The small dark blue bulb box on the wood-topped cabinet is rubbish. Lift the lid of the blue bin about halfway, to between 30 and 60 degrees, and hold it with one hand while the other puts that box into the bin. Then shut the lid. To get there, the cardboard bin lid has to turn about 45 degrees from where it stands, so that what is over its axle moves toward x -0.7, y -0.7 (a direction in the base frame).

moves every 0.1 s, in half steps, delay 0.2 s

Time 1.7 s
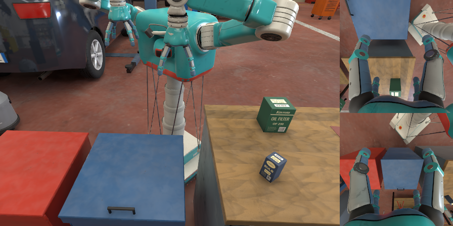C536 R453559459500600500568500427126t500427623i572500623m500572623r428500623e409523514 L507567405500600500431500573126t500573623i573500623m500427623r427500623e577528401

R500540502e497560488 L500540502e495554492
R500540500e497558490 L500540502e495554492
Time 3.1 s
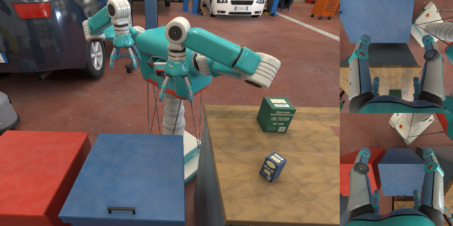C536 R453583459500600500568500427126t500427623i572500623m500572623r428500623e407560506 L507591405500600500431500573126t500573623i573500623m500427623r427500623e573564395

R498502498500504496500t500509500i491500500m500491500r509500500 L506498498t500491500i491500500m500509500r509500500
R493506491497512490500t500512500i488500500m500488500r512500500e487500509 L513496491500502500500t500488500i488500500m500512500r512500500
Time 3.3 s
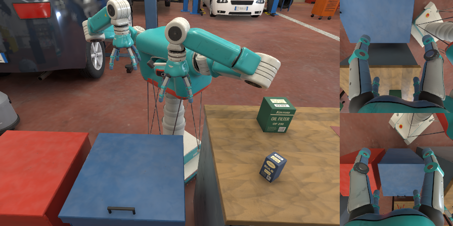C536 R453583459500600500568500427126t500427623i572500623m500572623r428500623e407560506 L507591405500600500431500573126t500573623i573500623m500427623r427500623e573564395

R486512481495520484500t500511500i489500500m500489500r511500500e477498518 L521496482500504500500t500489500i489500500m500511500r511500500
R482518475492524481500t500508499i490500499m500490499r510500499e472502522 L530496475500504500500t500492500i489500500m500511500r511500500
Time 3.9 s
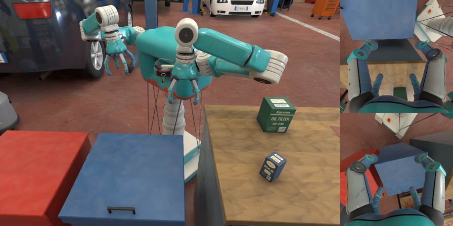C536 R447589450519598492548483414096t500444623i553500623m500553623r447500623e399563511 L516590397500600500434500575099t500556624i557500624m500443624r443500624e583562401

R466542451492530475500t500508500i496500500m500496500r504500500e481550508 L556494451500504500500t500499500i498500500m500501500r502500500
R466540449492528475500t500504500i486500499m500486499r514500499e484556505 L554496451500504500500t500491499i488500499m500512499r512500499e533480535
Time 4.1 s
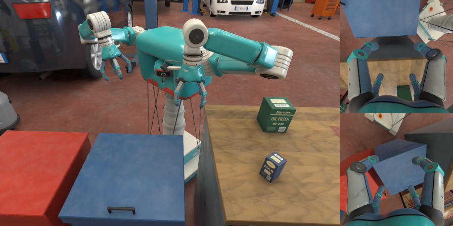C536 R444593446525596487539478411090t500447623i550500623m500550623r450500623e398566512 L520590393500600500435500576097t500556624i554500623m500446624r446500623e586560403

R464542451490530477500t500499500i497500500m500497500r503500500e486560505 L554494449498504500500t500503499i511500500m500490500r489500500
R466546451490530477500t500501500 L556496449498504500500t500503499
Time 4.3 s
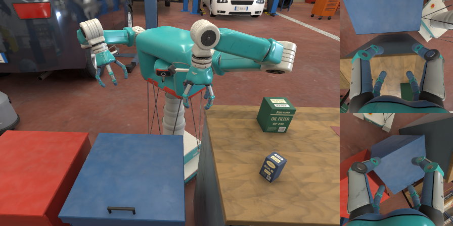C536 R441597441532593482527472408084t500451623i548500623m500548623r452500623e396571513 L526589387500600500436500577084t500551624i545500624m500454624r455500624e591558407

R466540451490528475500 L556494449500504500500
R468542452492530475500 L556496451500504500500m500495499
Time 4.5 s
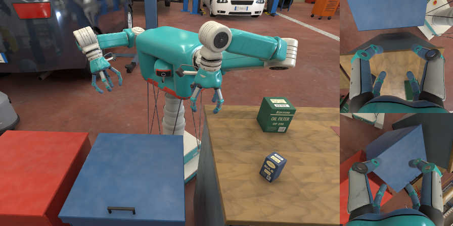C536 R436603433539588473511466407080t500451623i544500623m500544623r456500623e394580513 L533589380500600500438500578088t500552624i550500624m500451624r450500624e595555413

R466544453492530475500 L554496449500504500500
R466546453492530477500 L554496451498504500500
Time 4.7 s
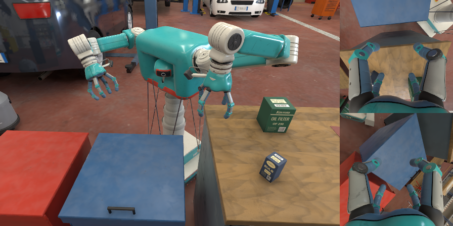C536 R433608428544583466497463407080t500453623i546500623m500546623r454500623e394586514 L539589375500600500439499579094t500554623i554500624m500447624r446500624e597554415

R468546452492530477500 L556498451498504500500
R470546454490528477500 L556498449500504500500
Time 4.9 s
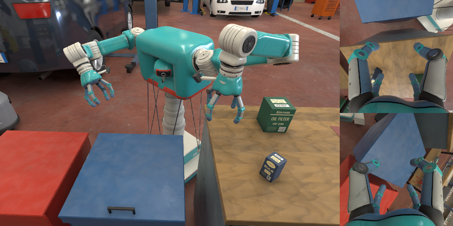C536 R429613422547578458483462409080t500453623i546500623m500546623r454500623e394591514 L545588369500600500440500580095t500554623i554500624m500446623r446500624e597553416

R468548456490528477500 L554500449500504500500
R468550454490530475500 L554502449500506500500
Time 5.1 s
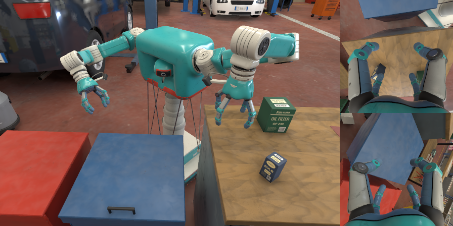C536 R426617418549573453473461412080t500453623i546500623m500546623r454500623e394594514 L550588365499600500441500581095t500554623i554500624m500446623r446500624e598553416

R470548456490530475500 L554500451
R474548458492530477500 L554502451498504500500
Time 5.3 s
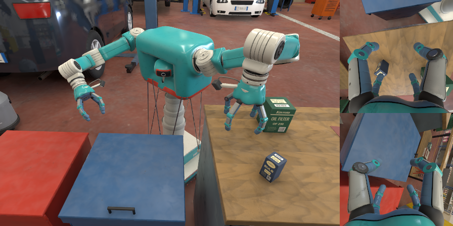C536 R423622413550567445461461417080t500453623i546500623m500546623r454500623e395599514 L555589360499600500442499582095t500554623i554500624m500446623r446500624e597554416

R475548462492530477500 L550506454498504500500
R475546464492530477500 L549506456500504500500
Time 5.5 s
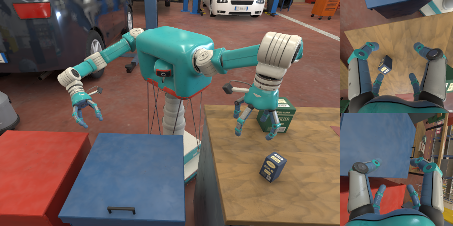C536 R419627408550560437448463423080t500453623i546500623m500546623r454500623e397604514 L561589354499600501444499583095t500554623i554500624m500446623r446500624e597554415

R479544470490530477500 L543506462500504498500
R484538473490530477500 L537508467498504498500
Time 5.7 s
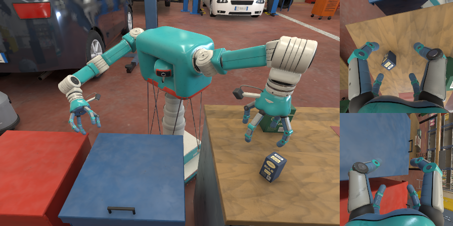C536 R416634403547553429434467432080t500453623i546500623m500546623r454500623e401610513 L568590348499600501445499584095t500554623i554500624m500446623r446500624e595556412

R486534479492528477500 L532506473498504500500
R491526485492524479500 L526506478500504500500
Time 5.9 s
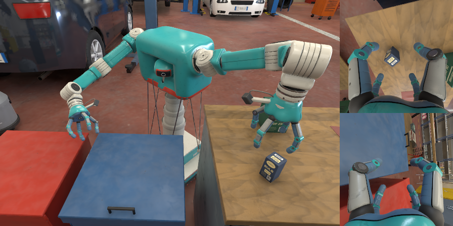C536 R414638400543546422424471441080t500453623i546500623m500546623r454500623e404615513 L572591344500600500447500585095t500554623i554500624m500446623r446500624e594558410

R495518490495518484500 L517504485
R498508494497512490500e502508504 L509502491498502500500
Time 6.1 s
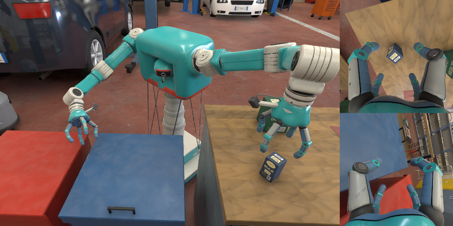C536 R413641398540542418418475448080t500453623i546500623m500546623r454500623e405616513 L574592342500600500448500585095t500554623i554500624m500446623r446500624e593558410

R498502498498506496500
hold
